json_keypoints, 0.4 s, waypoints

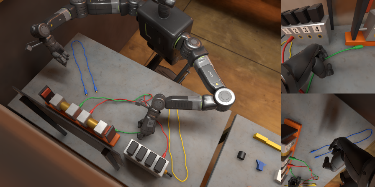R 588 -201 983, -11 87 -47, -2 -48 -88, 15, tips 18 26 106, 17 68 108, 6 43 74, -10 40 66, -21 39 60. L 529 314 848, 29 -30 -91, -73 -68 -1, 15, tips 17 -26 106, 18 -68 108, 6 -44 75, -10 -41 66, -22 -39 60. Base. Camera 748 528 1943, -32 -30 -90, -72 69 2
{"right": {"points": [600.8, -306.1, 1040.1, 588.3, -193.0, 998.4, 587.5, -209.5, 968.1], "thumb": [17.6, 26.2, 106.4], "index": [17.4, 68.2, 107.7], "middle": [6.5, 43.4, 73.8], "ring": [-10.0, 40.0, 65.9], "little": [-21.1, 38.7, 60.0]}, "left": {"points": [493.8, 350.7, 956.4, 516.3, 302.5, 847.4, 541.8, 326.2, 847.8], "thumb": [17.5, -25.8, 106.3], "index": [17.6, -67.7, 108.2], "middle": [6.1, -43.6, 74.5], "ring": [-10.2, -40.5, 65.9], "little": [-21.5, -39.0, 60.0]}, "base": [0.0, 0.0, 0.000]}

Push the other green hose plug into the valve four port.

{"right": {"points": [600.8, -306.0, 1040.1, 588.3, -192.8, 998.6, 587.4, -209.4, 968.1], "thumb": [17.6, 26.1, 106.4], "index": [17.4, 67.9, 107.7], "middle": [6.5, 43.7, 73.6], "ring": [-10.0, 40.0, 65.8], "little": [-20.9, 38.6, 60.1]}, "left": {"points": [495.9, 322.8, 956.5, 510.3, 271.8, 847.5, 539.0, 290.9, 847.7], "thumb": [17.5, -25.6, 106.4], "middle": [6.1, -43.6, 74.7], "ring": [-10.2, -40.5, 65.6], "little": [-21.1, -38.8, 59.9]}, "base": [-0.2, 0.0, 0.000]}
